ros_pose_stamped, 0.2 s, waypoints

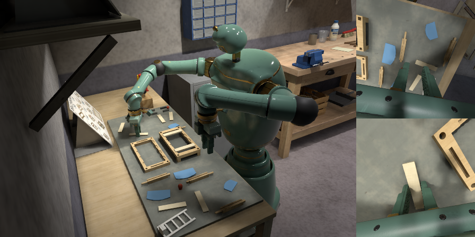R 597 -204 25, 0 0 -100, 45 89 0, 23. L 461 310 198, 0 0 -100, 1 100 0, 27. Base. Camera 852 991 763, -33 -81 -48, -91 41 -7
right_pose: {position: {x: 0.5973, y: -0.2035, z: 0.0252}, orientation: {x: 0.232, y: 0.973, z: -0.002, w: 0.001}}
right_gripper: {position: 0.0234}
left_pose: {position: {x: 0.4607, y: 0.3096, z: 0.1983}, orientation: {x: 0.004, y: 1.000, z: -0.001, w: 0.001}}
left_gripper: {position: 0.0268}
base: {forward: 0.0000, left: 0.0000, turn_left: 0.000}

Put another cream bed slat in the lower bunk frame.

right_pose: {position: {x: 0.5974, y: -0.2034, z: 0.0248}, orientation: {x: 0.232, y: 0.973, z: -0.002, w: 0.001}}
right_gripper: {position: 0.0000}
base: {forward: -0.0001, left: 0.0000, turn_left: 0.000}
